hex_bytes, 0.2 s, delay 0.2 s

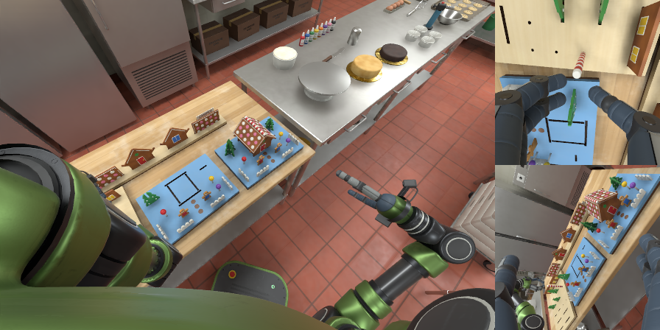R 285 526 255, -57 36 74, 60 80 7, 126, tips 0 -75 146, 12 74 147, -12 74 147. L -539 736 288, 7 99 -8, -57 11 81, 24, tips 0 21 146, 12 -20 146, -12 -20 146. Base. Camera 1773, 0 86 51, 100 0 0

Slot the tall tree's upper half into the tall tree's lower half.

7F37F17FE80080080000080080080080080080080080080080F800803800800800D0280080080080080080080080080069C929791
